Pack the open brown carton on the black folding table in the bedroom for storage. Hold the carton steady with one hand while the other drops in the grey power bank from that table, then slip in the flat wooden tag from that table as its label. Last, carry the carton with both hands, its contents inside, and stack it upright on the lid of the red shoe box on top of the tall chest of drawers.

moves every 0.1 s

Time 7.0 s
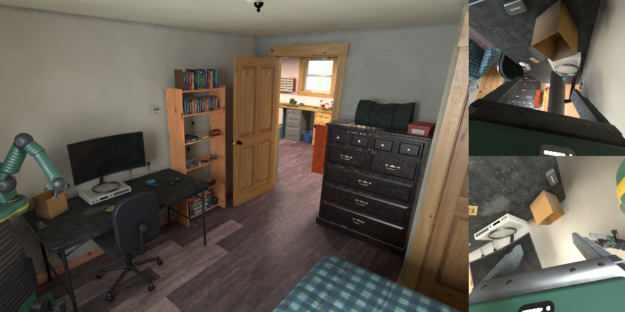C518 R198700685444545569418483445110e194603643 L092696739574555539458491590110e050598663

R499498499500500500474 L499499499500500500460
R494503500500496496500 L497503498501503504460
R487511502501489491500 L495509497501507510460
R481518505502482486500 L492514496502511516460
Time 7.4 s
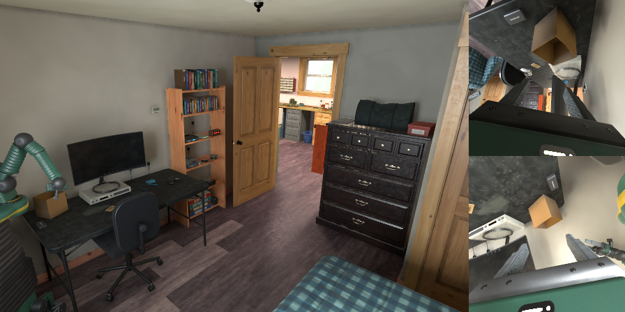C518 R194703686441549564423490437084e194603644 L090699738570562535465487593069e050598663

R477523506502477482500 L490519495503514521500
R475526506503475481500 L489521496505517522500
R475526506504474481500 L489521496505519522500
R476525506505473481500 L489521496506520521500
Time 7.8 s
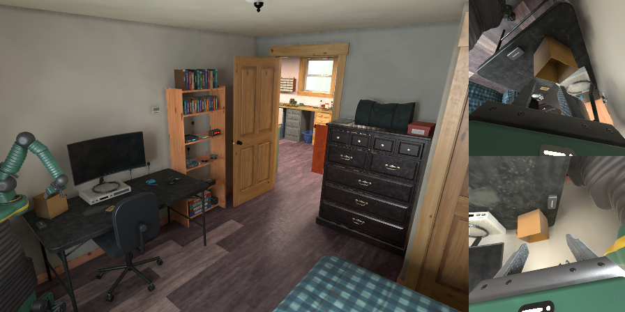C518 R184715689436563544452512413084e192603649 L087708737555580523496474597050e053599665

R477524505506472482500 L490521497507520520500
R478524506507472483500 L490520498507521519500
R478523506508472484500 L491520499508522518500
R478523506508472485500 L493520500509523517500
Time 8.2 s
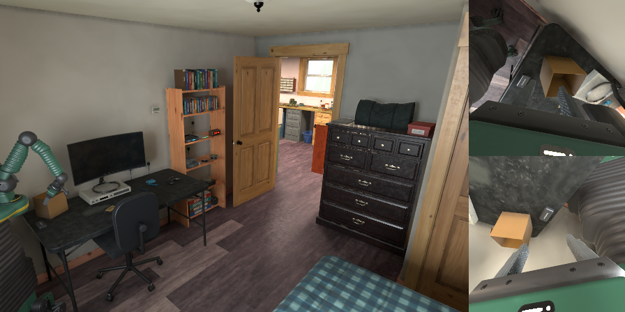C518 R175725692438574525495529404084e191603655 L083717737539590518534468589050e056600668

R479522506509471486500 L494520501510523516500
R479522506510471486500 L495519503511523515500
R480522506510471487500 L496519503511523514500
R480522507510471488500 L499518504512523513500
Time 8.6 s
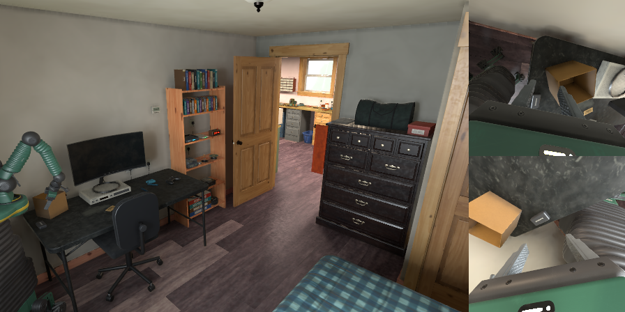C518 R167736695445583511541538417084e190605662 L082726738525595521567467566050e059602672

R480521507511471489500 L500518506513523512500
R480521507512471489500 L502517508514523511500
R480521507512471490500 L504517509515523511500
R480521508512471490500 L506515511517522510500
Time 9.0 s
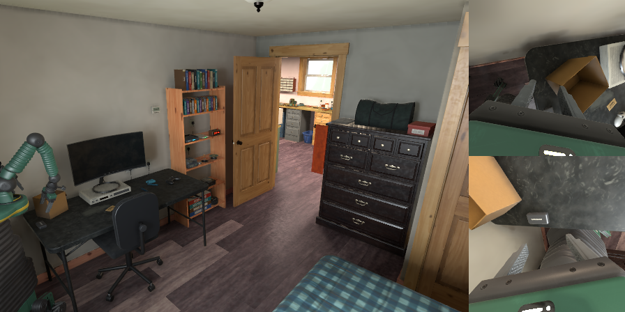C518 R159745698454589504576541450084e191609671 L083734742518593533590471532050e059605677

R481521509512471490500 L509514511518521509500
R481521509513471491500 L511512512519520508500
R480521509513471492500 L514510513521520508500
R480521509513471492500 L516508514522518508500
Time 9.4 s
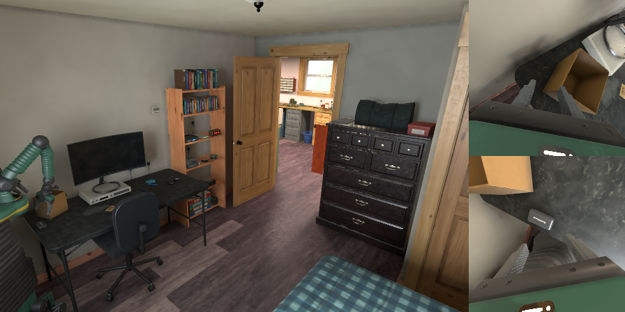C518 R152754702463593503592537489084e191616680 L088739747519585550598478501050e055611685

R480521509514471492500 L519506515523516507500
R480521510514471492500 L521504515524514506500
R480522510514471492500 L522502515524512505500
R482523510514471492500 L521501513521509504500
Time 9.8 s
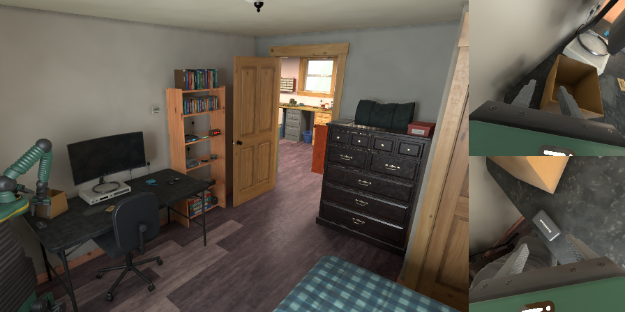C518 R142765707472596508589522541084e186624692 L098741755524564573596494473050e059621694

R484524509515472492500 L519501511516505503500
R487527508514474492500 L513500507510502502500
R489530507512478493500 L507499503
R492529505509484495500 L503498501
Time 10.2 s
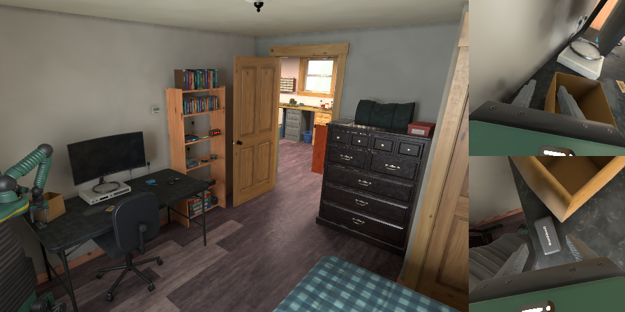C518 R137778710477596517569504572084e178636704 L103742758525556579595500470050e065628699

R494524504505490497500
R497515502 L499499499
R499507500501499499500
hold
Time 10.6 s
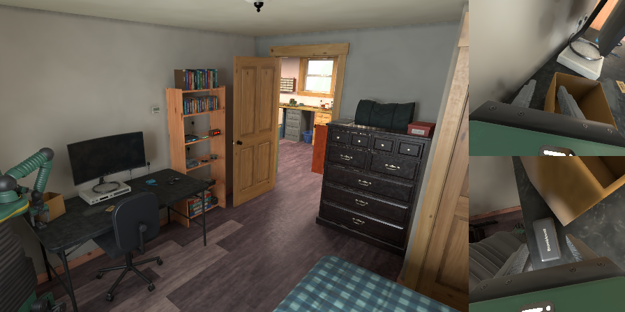C518 R136784711478596519565500576084e176645708 L103742758525556579595500470050e065628699

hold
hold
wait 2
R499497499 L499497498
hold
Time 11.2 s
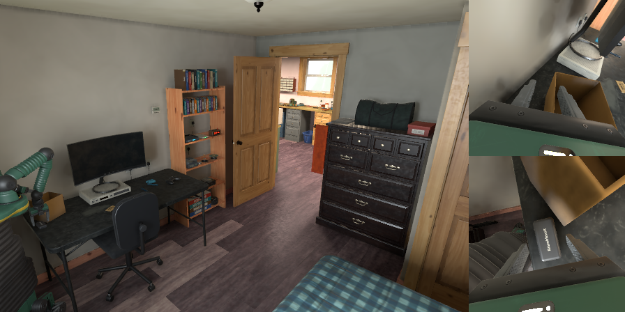C518 R136783711478596519565500576084e175645708 L103742758525556579595500470050e065628699

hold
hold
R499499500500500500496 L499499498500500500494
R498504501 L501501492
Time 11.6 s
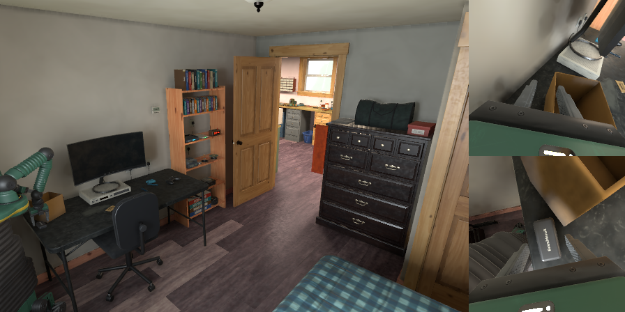C518 R136784711478596519565500576080e175644708 L103742758525556579595500470044e065628699

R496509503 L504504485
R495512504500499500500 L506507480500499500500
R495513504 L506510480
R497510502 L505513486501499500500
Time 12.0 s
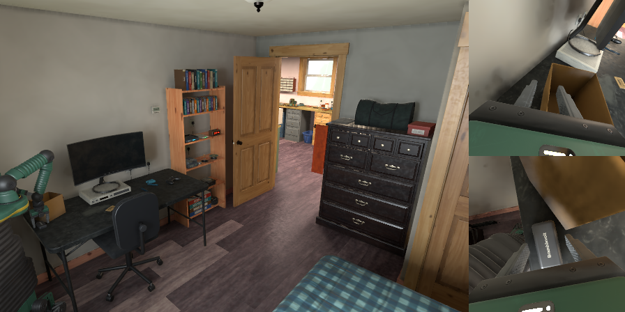C518 R134789713478596518564500577080e174650710 L105746750524556579596500471044e069631700

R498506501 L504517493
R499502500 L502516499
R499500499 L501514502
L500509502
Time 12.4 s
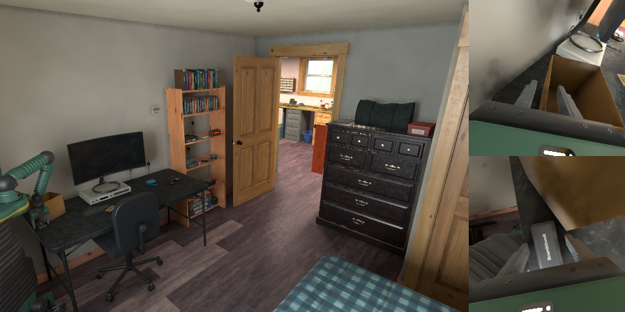C518 R134791713478596519564500577080e173652711 L106753750524556580596500471044e071638703

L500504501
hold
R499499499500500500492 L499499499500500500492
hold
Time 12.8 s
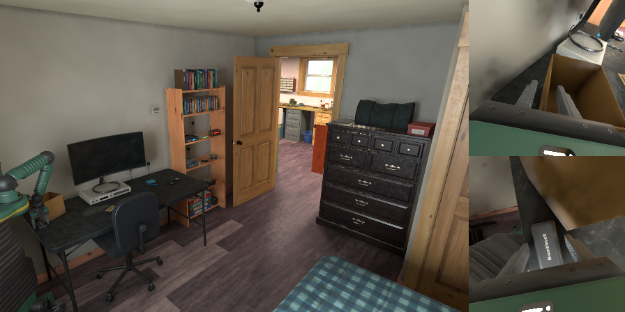C518 R134791713478596518564500577072e173652711 L107753751524556580596500471037e072640704

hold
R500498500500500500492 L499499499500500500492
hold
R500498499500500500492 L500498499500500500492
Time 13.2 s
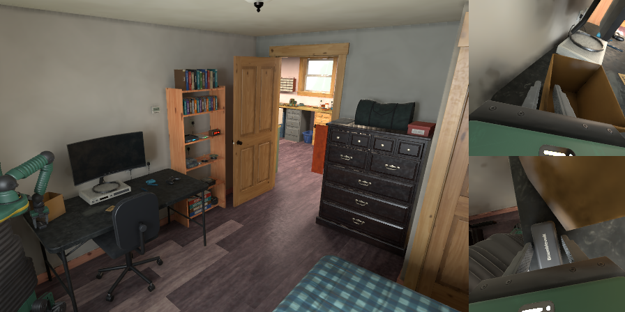C518 R134791714478596518564500577058e173652711 L106753751524556579596500471022e072640704

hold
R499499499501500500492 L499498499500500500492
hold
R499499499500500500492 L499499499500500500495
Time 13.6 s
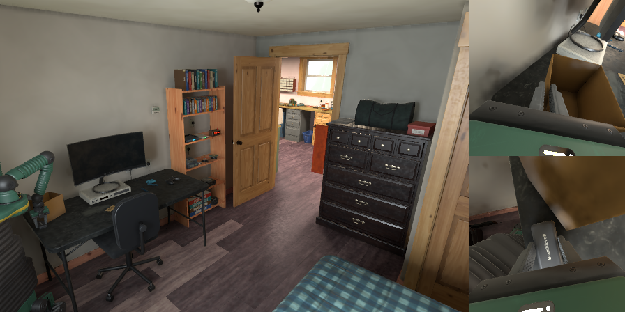C518 R134790713477596519564500577050e174652711 L106753751524556579596500471006e072640704

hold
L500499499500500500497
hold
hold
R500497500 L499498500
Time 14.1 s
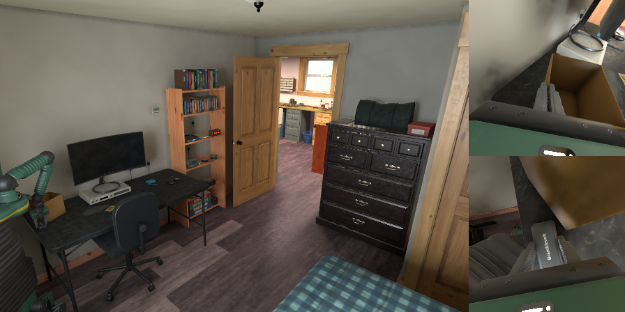C518 R134790713477596519564500577050e174652711 L107753751524556579596500471004e072640704

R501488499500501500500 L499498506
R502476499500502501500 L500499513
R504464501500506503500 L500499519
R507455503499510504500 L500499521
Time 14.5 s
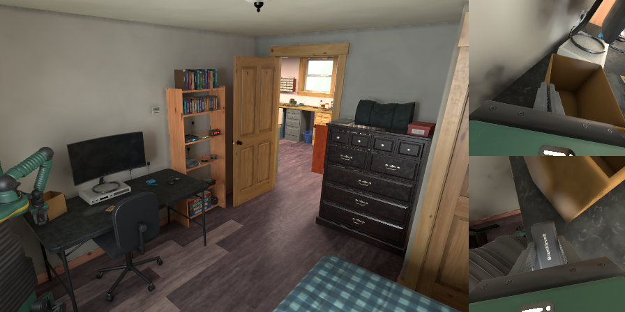C518 R135782714476595519567502574050e176643708 L107753756524556579596501471003e071640704

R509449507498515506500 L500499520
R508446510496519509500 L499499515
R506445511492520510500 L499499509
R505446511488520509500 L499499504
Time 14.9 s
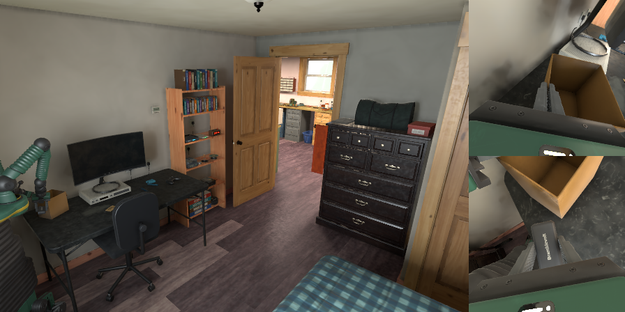C518 R139758718471594518584516551050e183623693 L107753763524556579596500471003e070640704

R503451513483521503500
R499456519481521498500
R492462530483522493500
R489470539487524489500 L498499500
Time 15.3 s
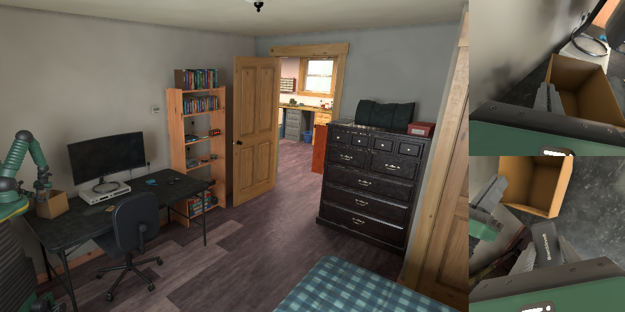C518 R138741727478598503596521517050e163608684 L107753763524556579596500471003e070640705

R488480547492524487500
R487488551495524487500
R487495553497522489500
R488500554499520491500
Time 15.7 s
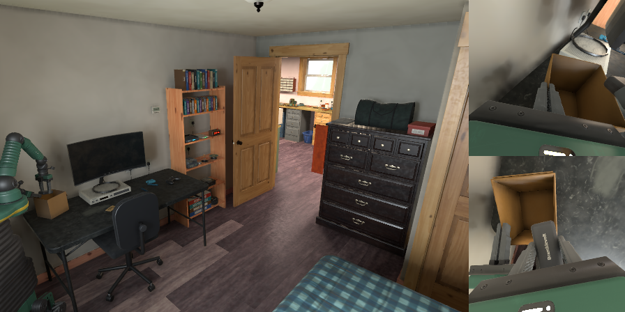C518 R133737748495600499598505483050e142614690 L107753763524556579596500471003e070640704

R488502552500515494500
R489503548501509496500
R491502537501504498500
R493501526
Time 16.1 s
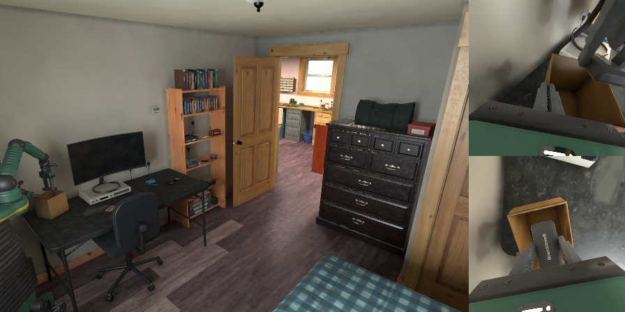C518 R128739766500600499596499471050e135627700 L107753763524556579596500471003e070640704

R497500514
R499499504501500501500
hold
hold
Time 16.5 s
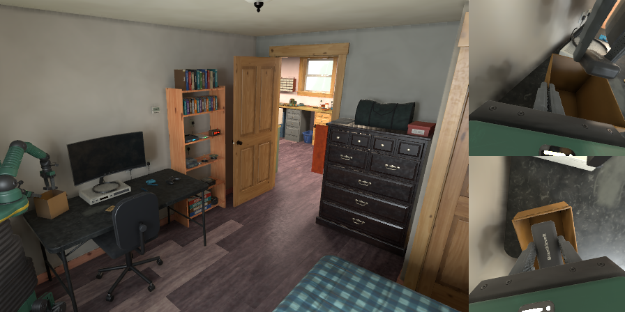C518 R128739769500600500596500471050e135630702 L107753763524556579596500471003e070640704

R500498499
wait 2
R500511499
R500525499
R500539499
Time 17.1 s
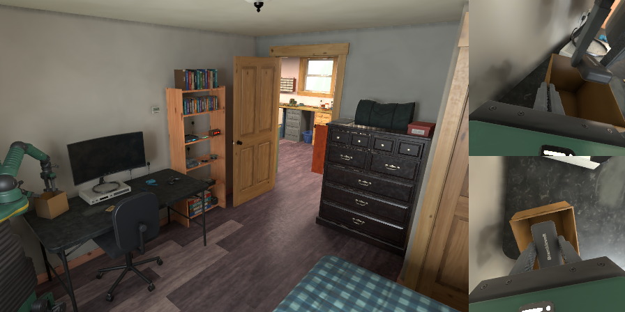C518 R128744769500600500596500471050e135633703 L107753763524556579596500471003e070640705

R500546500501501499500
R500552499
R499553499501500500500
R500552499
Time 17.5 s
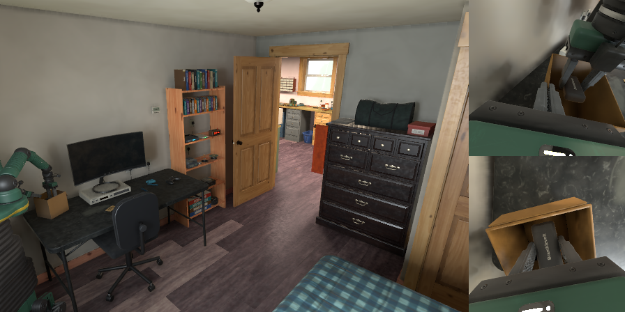C518 R128766769500600500596499471050e134647709 L107753763524556579596500471003e070640704

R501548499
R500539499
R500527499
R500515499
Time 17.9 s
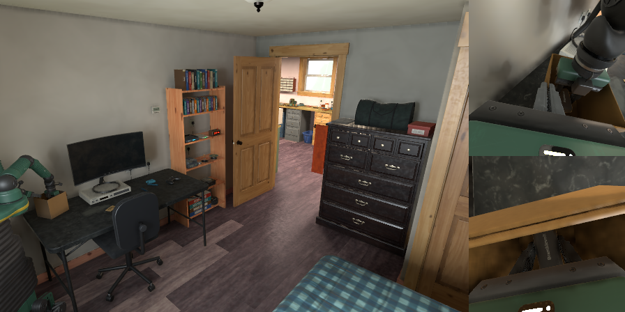C518 R128784769500600500596500471050e134661712 L107753763524556579596500471003e070640704

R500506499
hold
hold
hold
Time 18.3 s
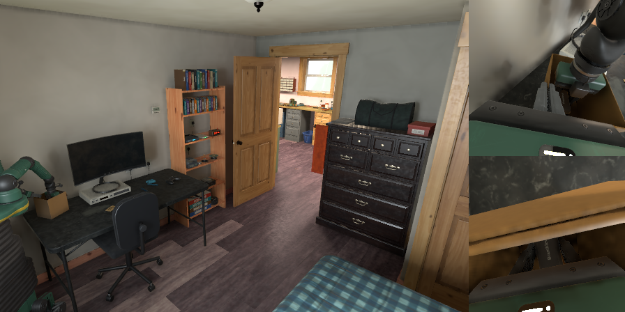C518 R128786769500600500596500471050e134663712 L107753763524556579596500471003e070640704

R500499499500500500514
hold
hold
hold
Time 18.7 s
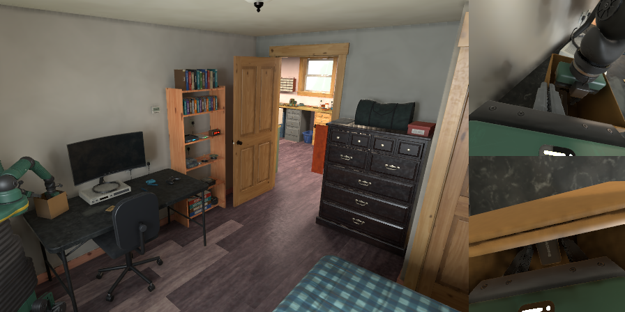C518 R128786769500600500596500471064e134663712 L107753763524556579596500471003e070640705

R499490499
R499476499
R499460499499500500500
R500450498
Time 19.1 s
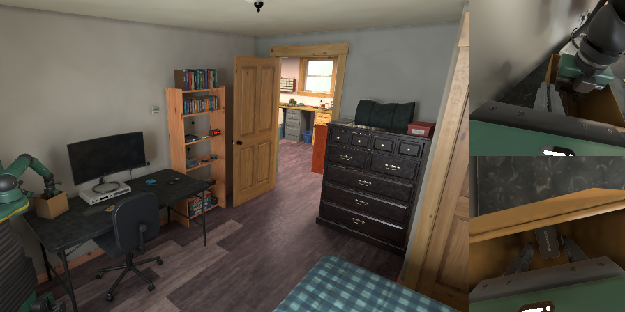C518 R127777769500600500596500471064e134655711 L107753763524556579596500471003e070640705

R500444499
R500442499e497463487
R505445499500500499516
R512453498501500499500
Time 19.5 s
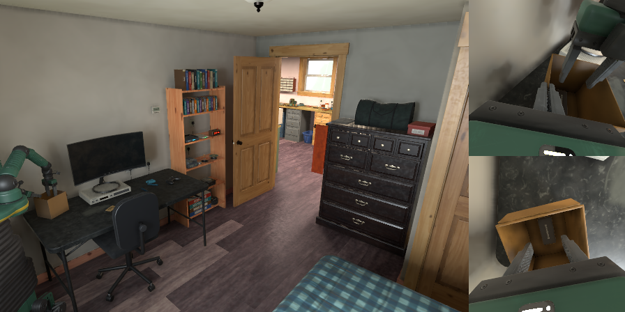C518 R128754769500600500596500471069e133639706 L107753763524556579596500471003e070640705

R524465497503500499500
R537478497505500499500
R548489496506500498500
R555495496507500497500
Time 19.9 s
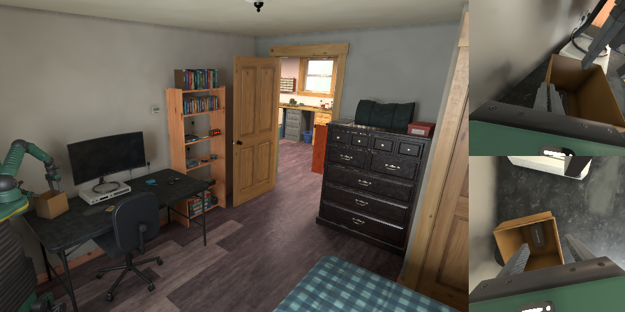C518 R142744768502600507596500471080e140628701 L107753763524556580596500471003e070640705

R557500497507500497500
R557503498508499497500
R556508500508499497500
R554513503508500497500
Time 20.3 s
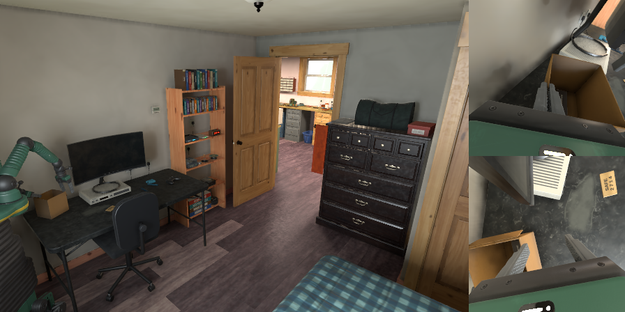C518 R163745768505598517596500472080e151624700 L107753763524556580596500471003e070640705

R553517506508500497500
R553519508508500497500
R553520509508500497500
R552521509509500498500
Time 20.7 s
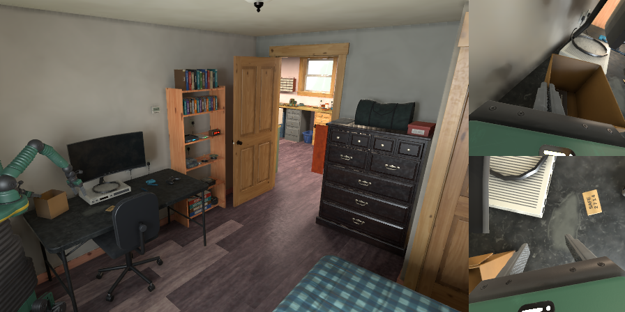C518 R188755772509595529596499472080e166630703 L107753763524556580596500471003e070640705

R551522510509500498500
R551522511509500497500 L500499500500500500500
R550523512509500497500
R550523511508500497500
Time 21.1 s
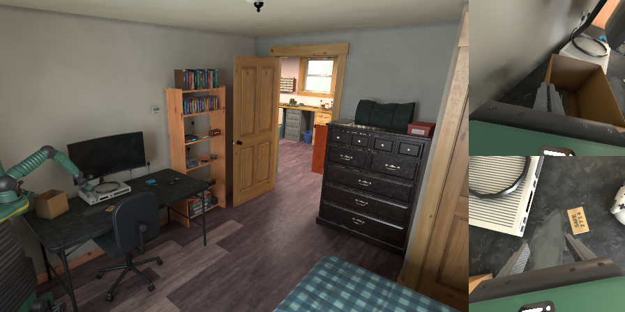C518 R207763776512591539596500472080e184641704 L107753763524556579596500471003e070640705

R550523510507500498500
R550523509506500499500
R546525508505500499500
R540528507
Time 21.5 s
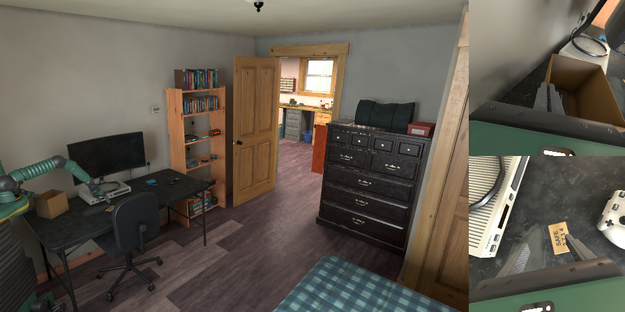C518 R231776781514587547596500472080e199659700 L107753763524556579596500471003e069640705

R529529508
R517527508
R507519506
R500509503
